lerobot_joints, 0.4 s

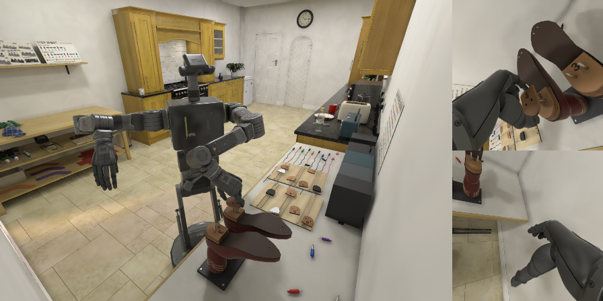R joints 98 108 -80 136 -97 71 -150, 299 -399 325, 0 0 -100, 100 1 0, 96, tips 15 -12 123, 21 106 124, 4 106 125, -13 107 122, -28 104 102. L joints 96 -5 -101 64 67 -110 95, 519 16 261, -21 29 -93, -78 -62 -2, 40, tips 13 -8 125, 15 -82 125, 6 -45 63, -10 -43 56, -22 -42 51. Torso joints 394. Base. Camera 1094 -216 778, -85 30 -44, 34 94 0
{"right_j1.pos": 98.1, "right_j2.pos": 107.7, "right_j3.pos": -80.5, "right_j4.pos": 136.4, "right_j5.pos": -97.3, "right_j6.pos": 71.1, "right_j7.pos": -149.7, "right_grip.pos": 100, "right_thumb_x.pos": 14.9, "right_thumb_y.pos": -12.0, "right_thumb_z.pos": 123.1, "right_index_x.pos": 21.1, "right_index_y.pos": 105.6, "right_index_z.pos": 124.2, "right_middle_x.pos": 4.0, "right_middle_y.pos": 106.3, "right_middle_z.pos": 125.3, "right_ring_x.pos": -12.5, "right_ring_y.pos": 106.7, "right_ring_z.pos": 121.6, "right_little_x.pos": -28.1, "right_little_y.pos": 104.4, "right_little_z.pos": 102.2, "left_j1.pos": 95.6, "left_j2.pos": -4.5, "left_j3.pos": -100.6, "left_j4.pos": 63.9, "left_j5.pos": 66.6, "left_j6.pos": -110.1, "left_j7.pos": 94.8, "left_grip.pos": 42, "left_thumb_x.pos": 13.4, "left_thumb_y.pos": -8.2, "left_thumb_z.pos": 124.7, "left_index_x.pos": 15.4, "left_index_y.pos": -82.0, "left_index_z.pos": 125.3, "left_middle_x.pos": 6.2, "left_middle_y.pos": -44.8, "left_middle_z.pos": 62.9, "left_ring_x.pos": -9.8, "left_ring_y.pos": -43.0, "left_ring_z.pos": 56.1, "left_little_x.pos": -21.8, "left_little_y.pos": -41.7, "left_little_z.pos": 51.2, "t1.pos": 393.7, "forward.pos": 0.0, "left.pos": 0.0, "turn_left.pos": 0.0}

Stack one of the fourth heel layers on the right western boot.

{"right_j1.pos": 98.1, "right_j2.pos": 107.7, "right_j3.pos": -80.5, "right_j4.pos": 136.4, "right_j5.pos": -97.3, "right_j6.pos": 71.1, "right_j7.pos": -149.7, "right_grip.pos": 100, "right_thumb_x.pos": 14.9, "right_thumb_y.pos": -12.0, "right_thumb_z.pos": 123.1, "right_index_x.pos": 21.1, "right_index_y.pos": 105.6, "right_index_z.pos": 124.3, "right_middle_x.pos": 3.9, "right_middle_y.pos": 106.3, "right_middle_z.pos": 125.3, "right_ring_x.pos": -12.6, "right_ring_y.pos": 106.7, "right_ring_z.pos": 121.6, "right_little_x.pos": -28.2, "right_little_y.pos": 104.3, "right_little_z.pos": 102.2, "left_j1.pos": 95.4, "left_j2.pos": -4.5, "left_j3.pos": -100.6, "left_j4.pos": 63.6, "left_j5.pos": 66.7, "left_j6.pos": -110.0, "left_j7.pos": 94.4, "left_grip.pos": 26, "left_thumb_x.pos": 13.5, "left_thumb_y.pos": -18.1, "left_thumb_z.pos": 124.4, "left_index_x.pos": 15.6, "left_index_y.pos": -72.7, "left_index_z.pos": 124.5, "left_middle_x.pos": 6.2, "left_middle_y.pos": -44.8, "left_middle_z.pos": 62.9, "left_ring_x.pos": -10.0, "left_ring_y.pos": -42.9, "left_ring_z.pos": 55.9, "left_little_x.pos": -21.4, "left_little_y.pos": -41.7, "left_little_z.pos": 51.1, "t1.pos": 393.7, "forward.pos": 0.0, "left.pos": 0.0, "turn_left.pos": 0.0}
